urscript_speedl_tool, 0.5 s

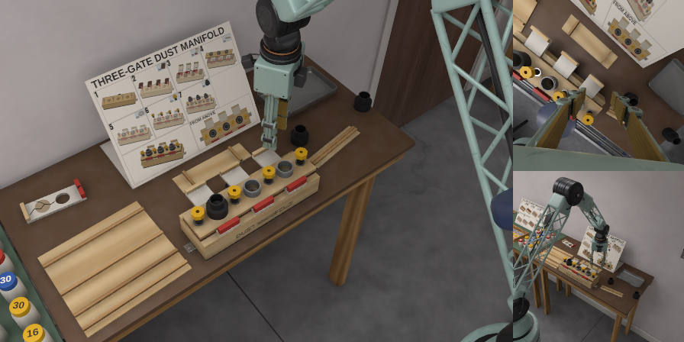R 60 966 937, -1 100 -1, 35 2 94, 66. Camera 1117, 1 77 64, 100 -1 0

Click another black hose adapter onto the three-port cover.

speedl(in_tool([-0.053, 0.214, 0.063, 0.01, 0.00, 0.44]), a=5)
rq_move(159)
